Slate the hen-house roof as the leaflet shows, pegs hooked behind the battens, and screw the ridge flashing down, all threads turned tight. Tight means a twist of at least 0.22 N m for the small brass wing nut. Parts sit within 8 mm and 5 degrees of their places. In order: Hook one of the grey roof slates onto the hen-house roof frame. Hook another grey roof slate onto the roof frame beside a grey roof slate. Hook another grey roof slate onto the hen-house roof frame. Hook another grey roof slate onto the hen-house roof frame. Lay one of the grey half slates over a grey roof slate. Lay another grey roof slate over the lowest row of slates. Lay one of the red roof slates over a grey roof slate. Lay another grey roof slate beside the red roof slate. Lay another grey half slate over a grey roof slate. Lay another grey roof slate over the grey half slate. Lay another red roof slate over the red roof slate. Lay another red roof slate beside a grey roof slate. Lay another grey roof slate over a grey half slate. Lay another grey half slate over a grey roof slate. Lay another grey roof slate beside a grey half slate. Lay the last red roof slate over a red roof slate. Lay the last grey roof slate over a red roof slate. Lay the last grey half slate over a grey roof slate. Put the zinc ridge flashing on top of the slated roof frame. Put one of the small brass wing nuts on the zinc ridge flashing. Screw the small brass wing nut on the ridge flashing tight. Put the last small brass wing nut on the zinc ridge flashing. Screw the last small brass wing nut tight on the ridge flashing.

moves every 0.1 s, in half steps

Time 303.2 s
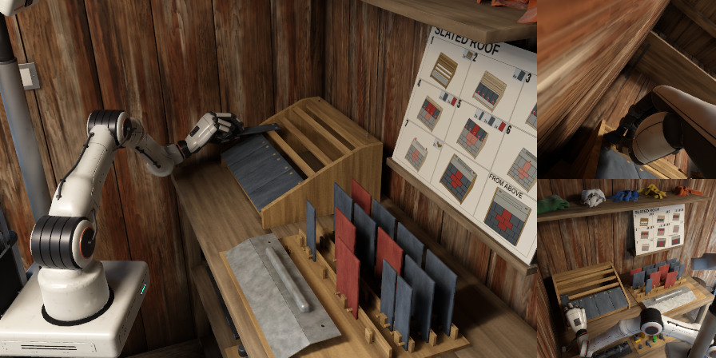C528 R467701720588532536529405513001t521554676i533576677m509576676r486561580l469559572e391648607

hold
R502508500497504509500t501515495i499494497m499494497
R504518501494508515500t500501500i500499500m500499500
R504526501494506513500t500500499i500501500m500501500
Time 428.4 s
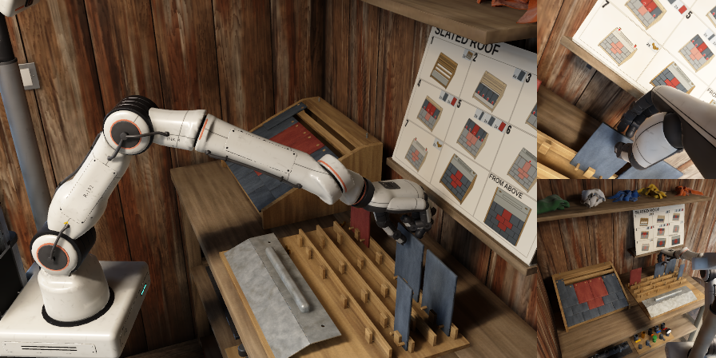C528 R576693534532594511589466531018t521546676i534586678m509586678r486557594l470555584e430612521

R500522498
hold
hold
hold
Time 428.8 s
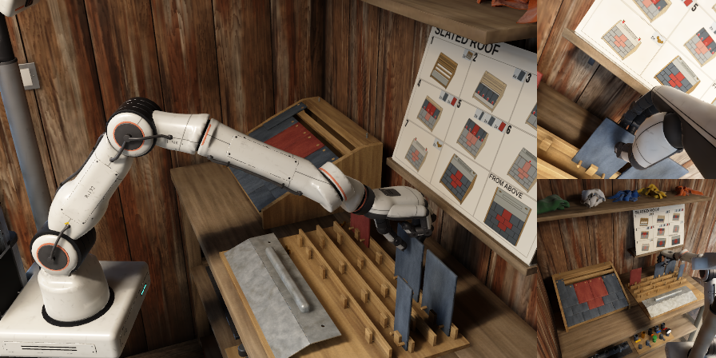C528 R577696534532594511589466531018t521546676i534586678m509586678r486557594l470555584e431613521

Rt500502500i500499500m500498500
R498498500t500505500i500497500m500495500
hold
Rt500504500i500496500m500495500
Rt500504500i500496500m500495500
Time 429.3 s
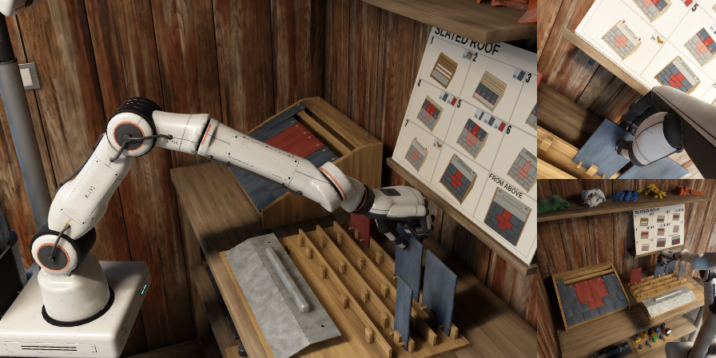C528 R577696534532594511589466531009t522551677i534583678m509581678r486557594l470555584e431613521

Rt500504500m500495500
Rt500501500i500496500m500499500
Rt500499500i500496501m500501500
Ri500496500
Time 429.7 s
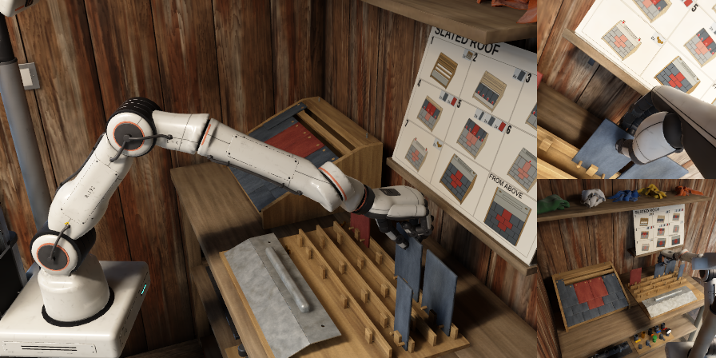C528 R577696534532594511589466531005t522552677i534579678m509579678r486557594l470555584e431613521

Rt500505498i499499499m500497498
Rt501516495i498495497m499492496r500500497l500501498
Rt502526491i498491496m499488495r500500496l501500496
R498492498t503527490i498488495m499487494r500500496l501501496
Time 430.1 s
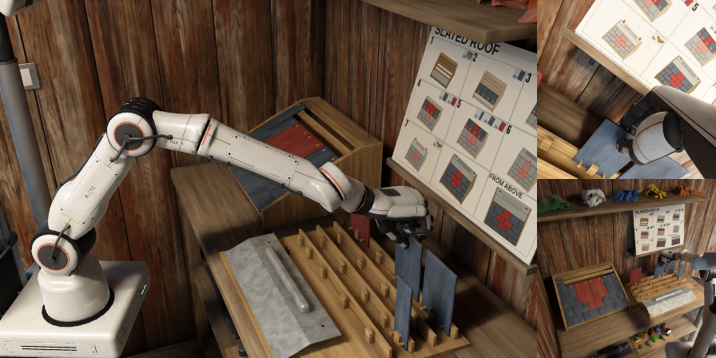C528 R577697534532594511589466531002t521555676i533578677m509578677r486557591l470556582e431613521

R498464498r500500496l501501496
R494432499r500500496l501501496
R477406496502502498500r500501496
R459402496503502495500r500501496l500501497
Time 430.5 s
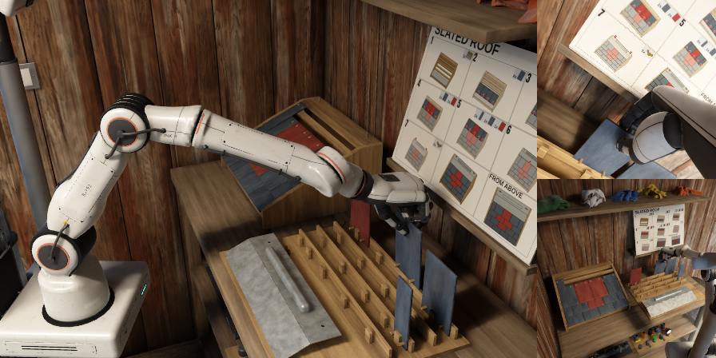C528 R575685534532594511589466530001t522555676i534577677m510577677r486557586l470557577e426610522

R440410516501502494500r500501496l500501497
R425428540499502494500
R421448561499500494500r499501497l500501497
R422464569497500494500
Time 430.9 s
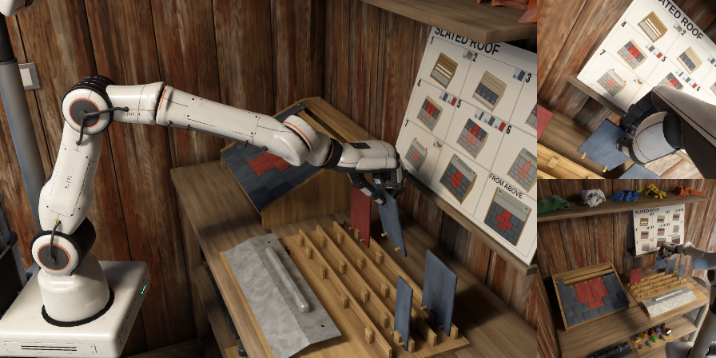C528 R560669542538592511587460528000t522555676i534577677m510577677r486558582l470558574e408600525

R423472573497500494500
R421474577497498492500r500502498l500501499
R422476581498496490500
R426476583500496490500
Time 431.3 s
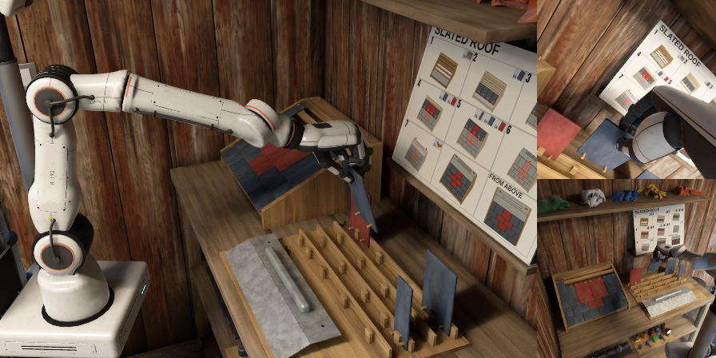C528 R544663559545589509584455530000t522555676i534577677m510577677r486560580l469560572e389596528

R434474581504498489500
R437474585506498489500
R442474590506496487500
R446474594506496487500
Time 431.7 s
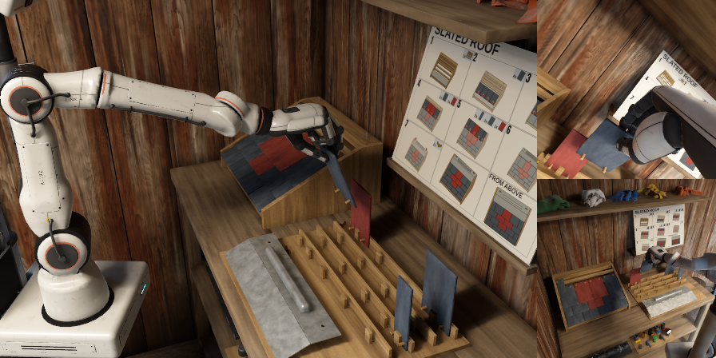C528 R531657578553584512579446529001t522555676i534577677m510577677r486560579l469560572e377595526

R452474595508496487500
R459476598508496487500
R466478601508496487500
R470480604508496489500
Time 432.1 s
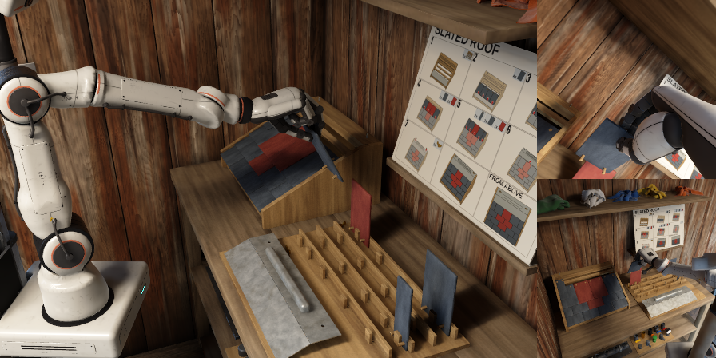C528 R523653600562577517572436528001t522555676i534577677m510577677r486560579l469560572e376595525

R476482603508496487500
R478484603508498487500
R480484604508498487500
R483486606508498485500
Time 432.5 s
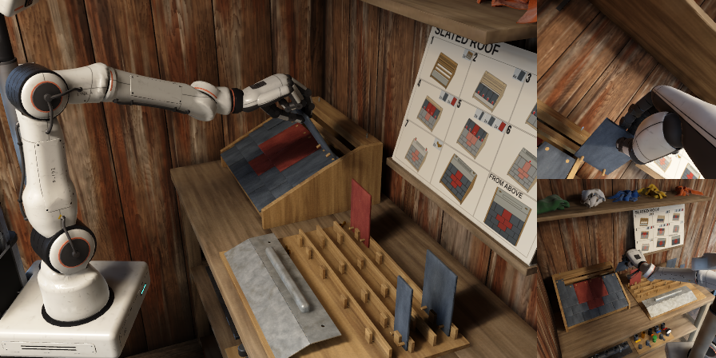C528 R519649624568570521565429525001t522555676i534577677m510577677r486560579l469560572e383595531

R484488604507498483500
R484490604509498482500
R486492603509500482500
R487496605509500482500
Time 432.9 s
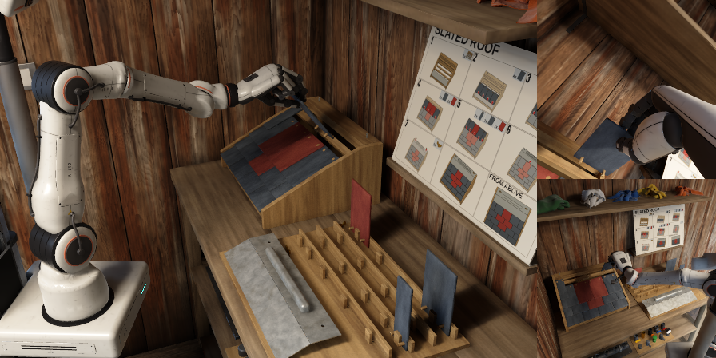C528 R517647648576560524556420521001t522555676i534577677m510577677r486560579l469560572e391598544

R482500604507500483500
R480502604507500483500
R476502603507500483500
R472506602507498481500
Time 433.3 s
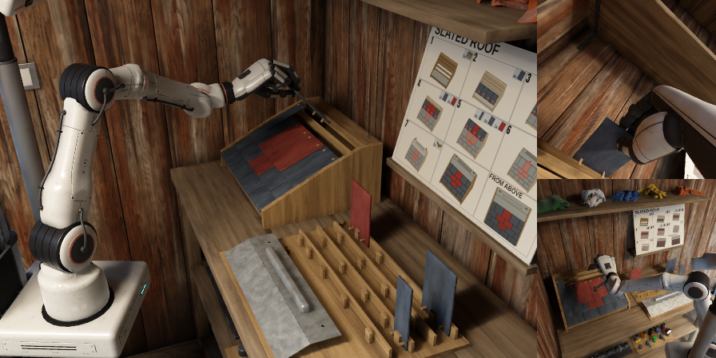C528 R513647672583549526546413517001t522555676i534577677m510577677r486560579l469560572e398605562

R469508598509496480500
R465508599509496482500
R461512597507496483500
R458518594509494480500
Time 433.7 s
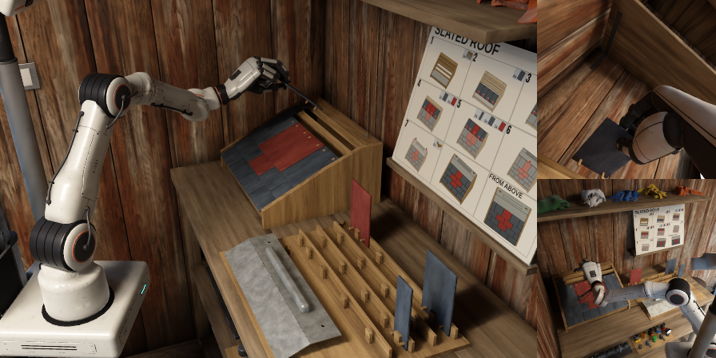C528 R506649695588537529535407513001t522555676i534577677m510577677r486560579l469560572e401616579

R463534587510496476500
R473548573510498476500
R495558545509498482500
R513552516506500489500
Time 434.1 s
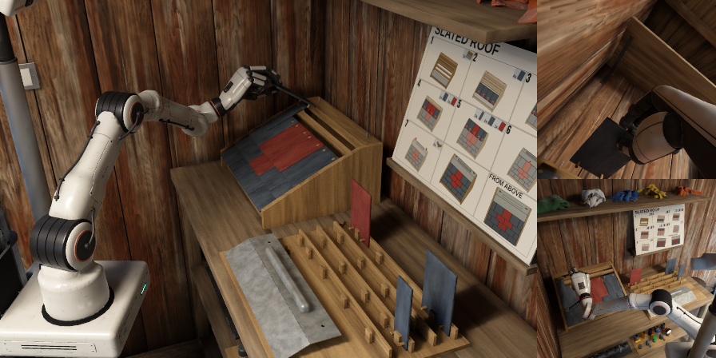C528 R501659711592522533521402508001t522555676i534577677m510577678r486560579l469560572e404633595

R514528500
hold
R499494496
hold
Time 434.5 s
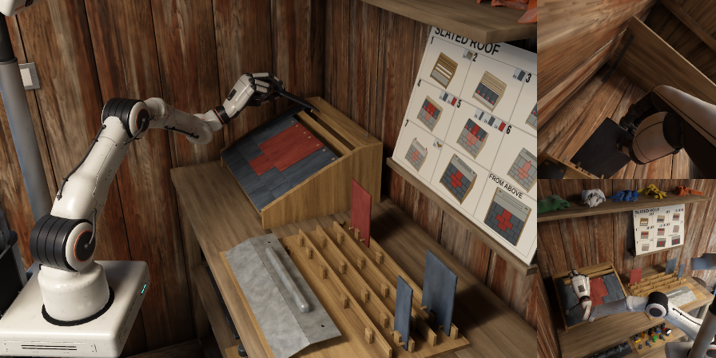C528 R503663712592520533519402506001t522555676i534577677m510577678r486560579l469560572e406637597

hold
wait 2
R499494496
hold
R499496496502500498500
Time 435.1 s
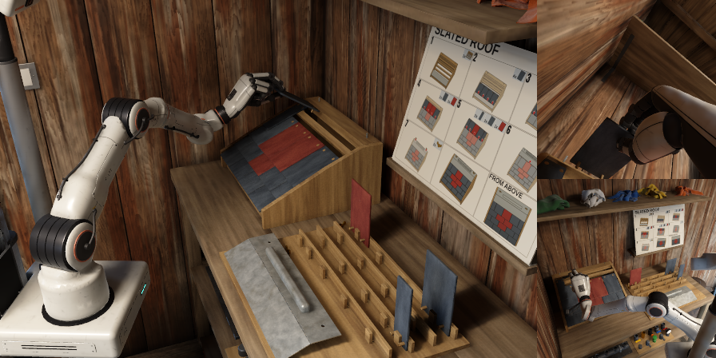C528 R504663711592520533519402507001t522555676i534577677m510577678r486560579l469560572e406637597

hold
hold
R506514497500502498500
R514532498498504498500
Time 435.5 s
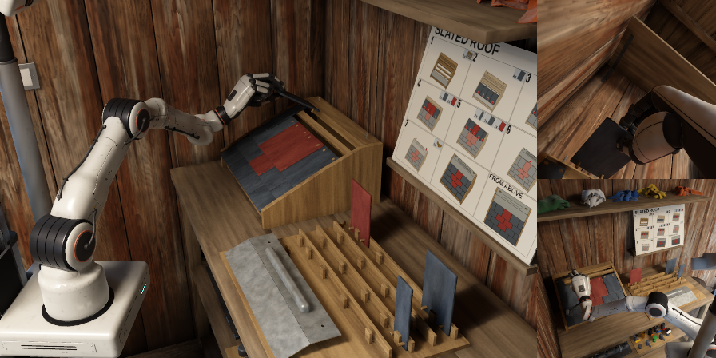C528 R504664711593519532518402506001t522555676i534577677m510577678r486560579l469560572e406638597

R514534500500504498500
R506522499
R500514498500498498500
R498514498500494500500t502525490i497490496m498487493r499501500
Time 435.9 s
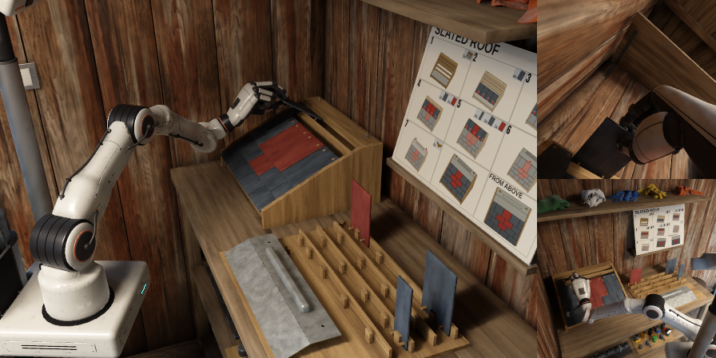C528 R506671712593519531518402507001t522555676i534577677m510577678r486560579l469560572e408642599

R498514498500494500500
R496516499500494500500
R489520496500494502500
R481524493499496506500
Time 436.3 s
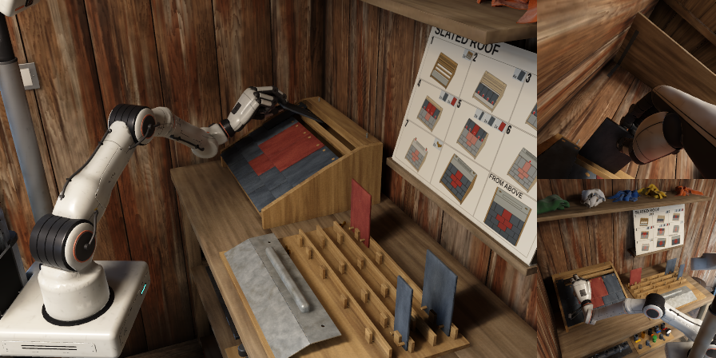C528 R505675712591520535519402508001t521555676i533578677m509577677r485561580l469560572e408642599

R476530492495498509500
R476538492494500511500
R481540493494502513500
R487536494496504513500
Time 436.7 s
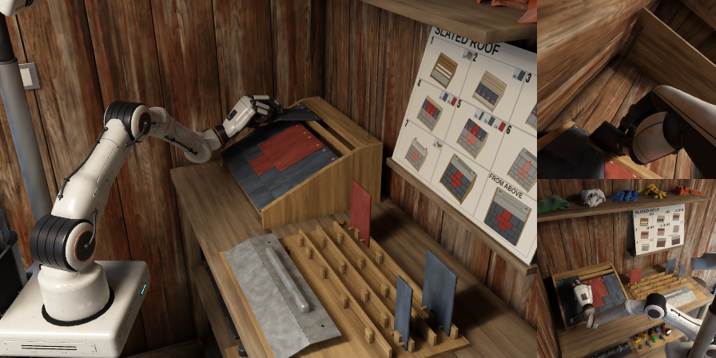C528 R501684710589529534526404512000t521554676i533576677m509576676r485561580l469560572e406640599

R493522495t503527490m499490496
hold
hold
R498498498t503529489i499493498
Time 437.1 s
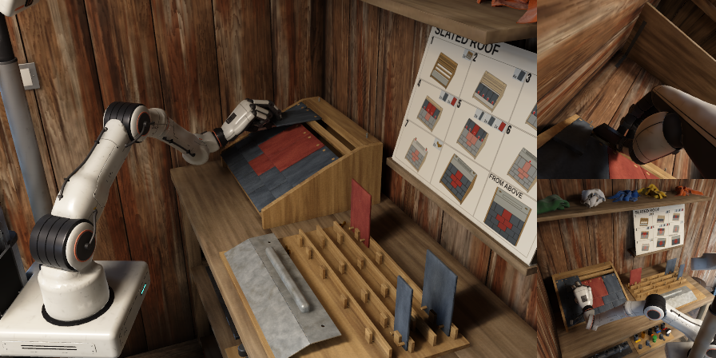C528 R500687710589531533529405512001t521553677i533575676m508575676r485561580l469560572e405641599

R498500498499502504500t502522492i499495498m500493497
R500510500496504511500t501507498i500498499m500497499
R505518503495506517500t500499500i500501500m500501500
R504526501496506513500
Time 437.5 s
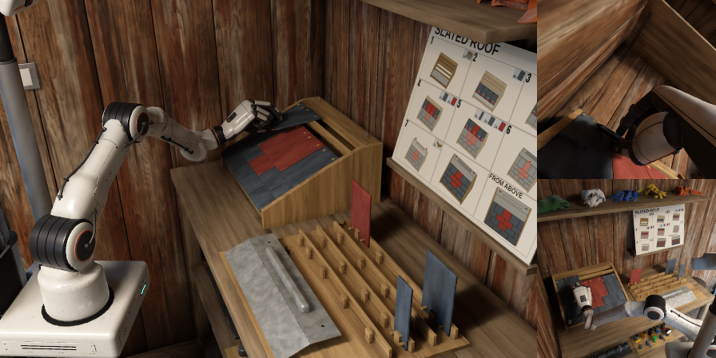C528 R501690711588538529536408513008t521548678i533576676m508577676r485561580l469560572e404641600

R502528498497504509500t500501499i500502500m500502500
R491526493t500502499i500503500m500502500
R480520489t501498499i500506500m500504500r500499502l500499502
R471520486i500507500m500504500r501496505
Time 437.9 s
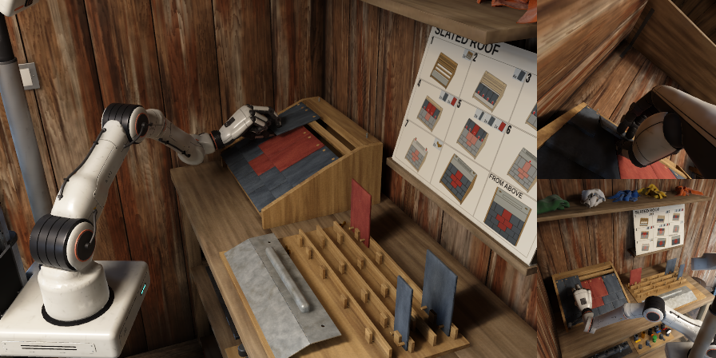C528 R498695709587540528538408513011t521551676i533583677m508584678r486560581l468559573e404642601

R468514487t500495500i500507501m500504500r500497509l500498505
R459500482498498502500t500493501r500499506l501497508
R459486474500496502500t500493501i500500501m500501501r500500504l501499505
R496474452504496499500t500497500r500500503l500501504
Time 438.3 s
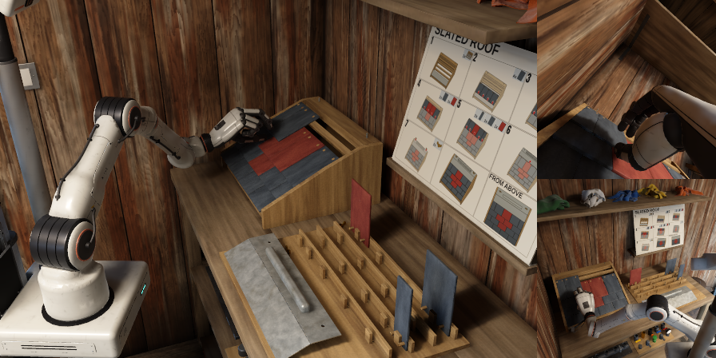C528 R490695705586540531538408514021t521545677i533588678m508587678r486557588l469557580e400636598

R539472429504494499500t500501500r500500503l501500502
R563474413502494502500t500502500r500500503
R565472411503496504500r500500503l501499502
R562472409501496506500t500501500r500500503
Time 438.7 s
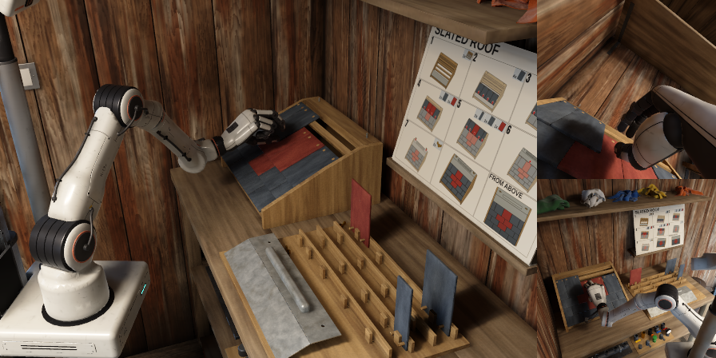C528 R503690687584541535539409514019t522546676i533587678m508587678r486557592l470556583e405625587

R562474407499496506500l500499502
R560474405497498509500
R556476408497498509500
R555476404497498509500l501500500
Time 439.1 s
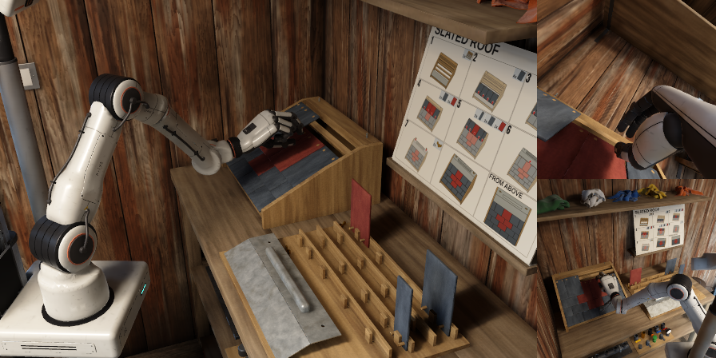C528 R516685666580547537544412517019t522546676i533587678m508587678r486557594l469556584e408614573

R553478402496500511500
R552478405496502511500
R551478403496502511500
R549476401498502511500
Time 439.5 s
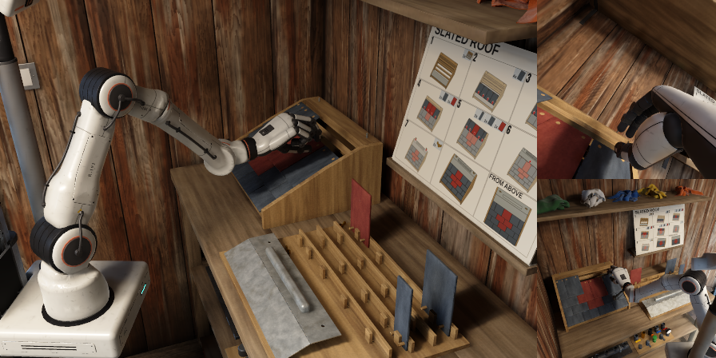C528 R527681645576554535551416519019t522546676i533587678m508587678r486557594l470556584e408607558

R545472402498504511500
R541472400495506509500
R538472399495506509500
R534478399495504509500
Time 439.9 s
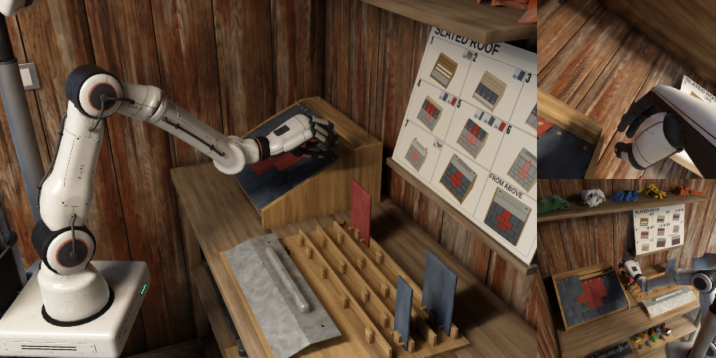C528 R536676623573561531558421519019t522546676i533587678m508586678r486557594l470556584e405602546

R536484397495504509500
R536496395494506511500
R534508399492506513500
R535522403490506516500
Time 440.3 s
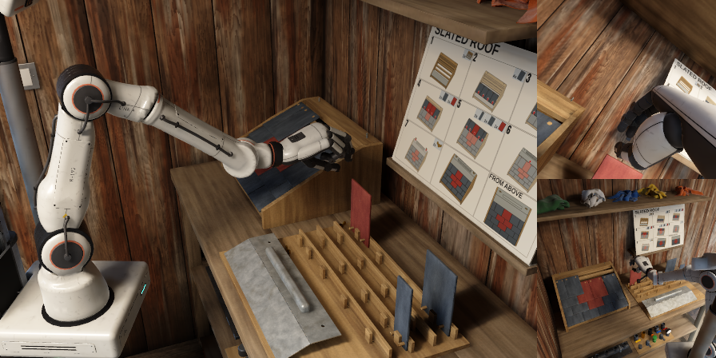C528 R544678601567569526566428522019t522546676i533587678m508586678r486557594l470556584e402599538

R539534413488506516500
R538540449490502514500
R534540486493500509500
R518522501
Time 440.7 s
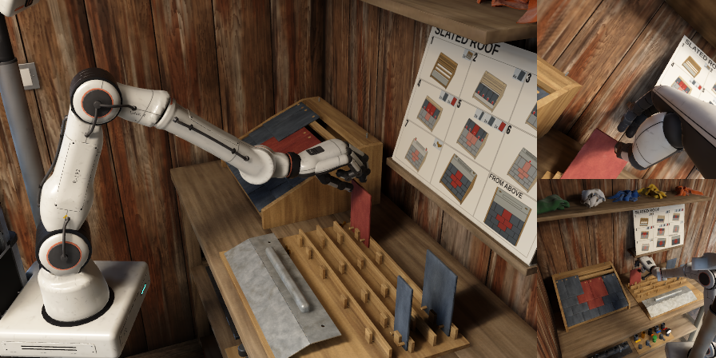C528 R552687592561577521573436525019t522546676i533587678m508587678r486557594l470556584e408601537

R504504501500502500500
hold
R496496501500500500500
hold
R498498498
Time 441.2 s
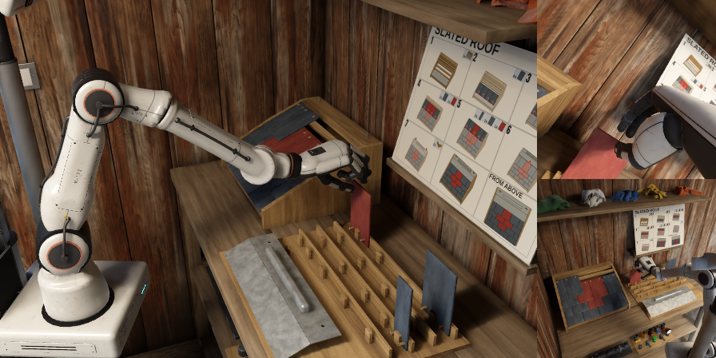C528 R552687592561577521573436525019t522546676i533587678m508587678r486557594l470556584e409601537

R500500498t500498500i500502500m501502500
R509512503
R517526507m500502500
R515540506
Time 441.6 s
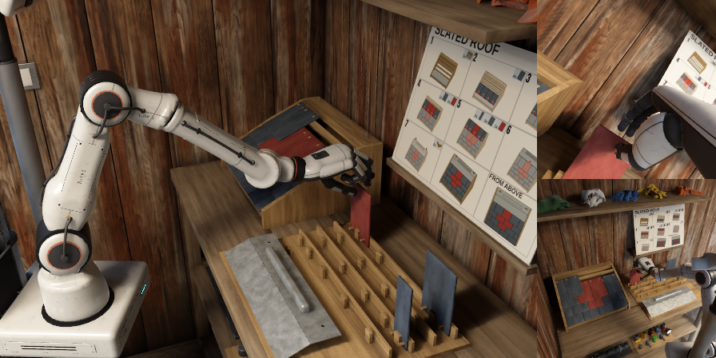C528 R555691593560577520573436525022t521545676i533588678m509589678r486557594l470556584e413603538

R508544501
R502528500
hold
hold
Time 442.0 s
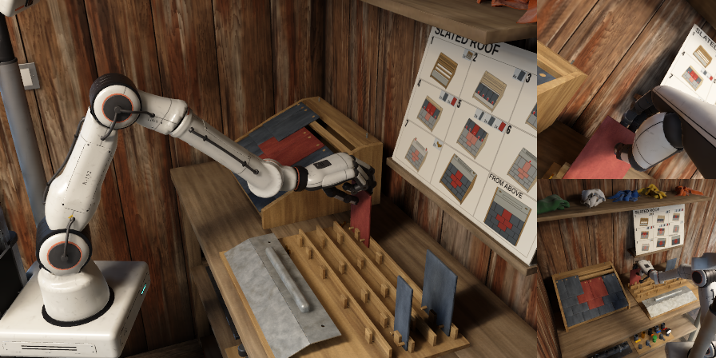C528 R555697593561577521573436525023t521545676i533588678m509589678r486557594l470556584e417605540

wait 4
R496498499
hold
hold
hold
Rt500505500i500494500m500494500
hold
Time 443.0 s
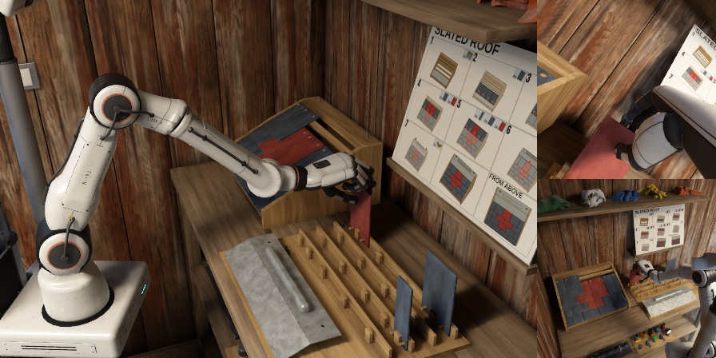C528 R555697593561577521573436525021t521545676i533587678m509588678r486557594l470556584e417605540

Ri500494500m500494500
Rt500504500i500494500m500494500
Rt500504500i500494500m500494500
Rt500499500i500499499m500494499
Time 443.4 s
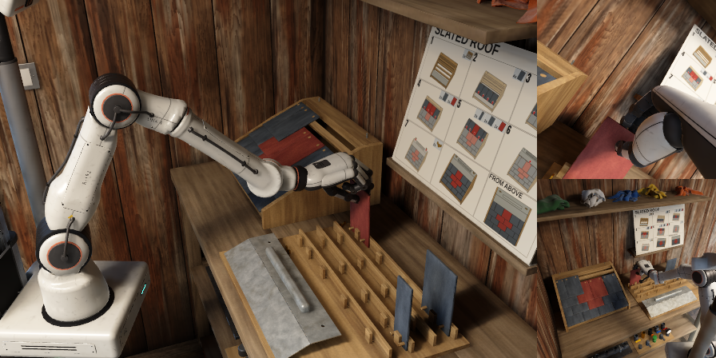C528 R555697593561577521573436525010t521549677i534581679m509580679r486557594l470556584e417605540

Rt500505498i499495498m500497498
Rt501517495i499491497m500494497r500500496l500500497
Rt503526491i498487496m499490495l501500496
Rt503528490i497487495m499488494r500500496
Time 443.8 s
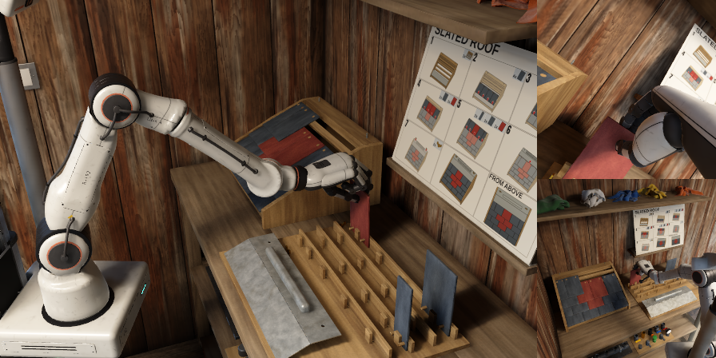C528 R555697593560577520573436525006t521551676i534579678m509578678r486557590l470556581e417605540

R500482498t503528490i497486495m499488494r500500496l501501496
R498454498r500500496
R485424494501500496500r500501496l501501497
R461414486503500493500r500501496l500501497
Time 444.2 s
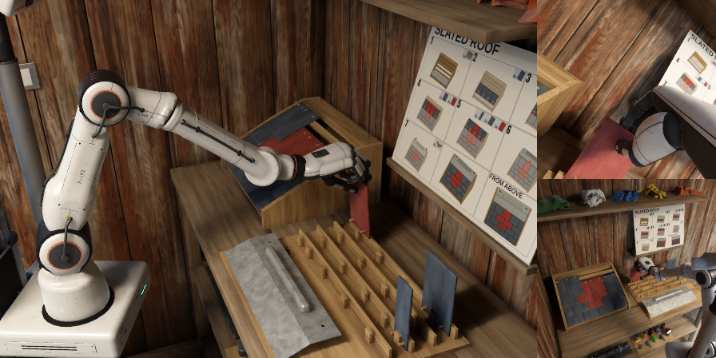C528 R553687593560577520573436525002t521552676i534576677m509577677r486557586l470557577e412603538

R443414485504500489500
R434416494505500483500t503526490m499489495r499501496l500501497
R437416510507500479500
R443418521509500478500r499501497l500501497
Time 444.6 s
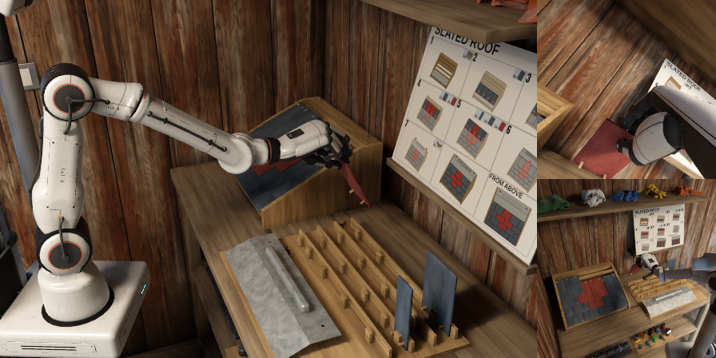C528 R540669593570568524564426521001t521554676i534576678m509576677r486558582l470558574e395597533

R445418533511498480500
R444422541511496480500r500502498l500501499
R443430552511494480500
R447440563509494482500
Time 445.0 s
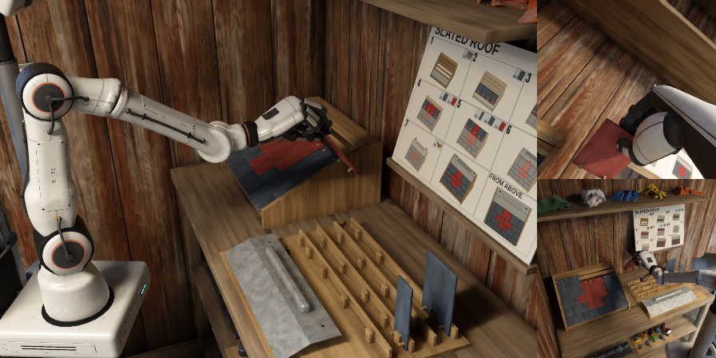C528 R529653604578555530552417517001t521554676i534576678m509576678r486560580l469559572e385595530

R453454574509494482500
R461470587508492485500
R469490594506492487500
R475500595504494487500
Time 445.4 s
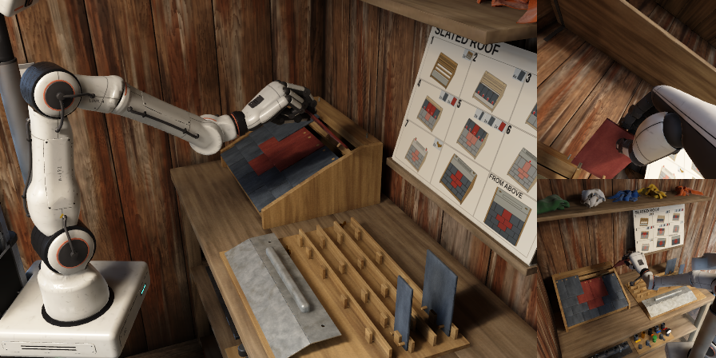C528 R522648624582545536543411515001t521554676i534576678m509576678r486560580l469559572e387596534

R479508597502494488500
R481508598504496489500
R481508596504498489500
R479506597504498487500
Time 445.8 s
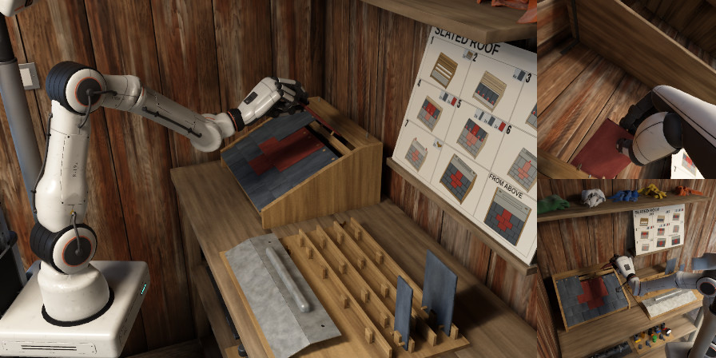C528 R518650646584538538535408515001t521554676i534576678m509576678r486560580l469560572e396599546

R481506596504500487500
R481506598504502487500
R479506597506502487500
R477508595506502487500
